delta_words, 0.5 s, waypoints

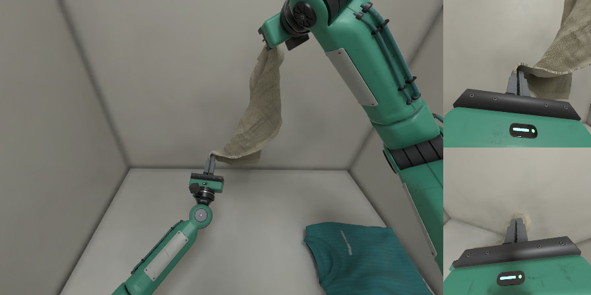R 128 77 536, -8 41 91, 87 -42 27, 3. L -37 462 529, 15 -40 90, 99 -1 -16, 3. Base. Head 0 38. Camera 1664, 0 62 79, 100 0 0

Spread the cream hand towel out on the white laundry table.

R right 46 down 33 away 7 ccw 1 tipleft 1 L right 1 up 24 away 17 tipnear 14 cw 5 tipright 5 close 3 B500500500 E500500
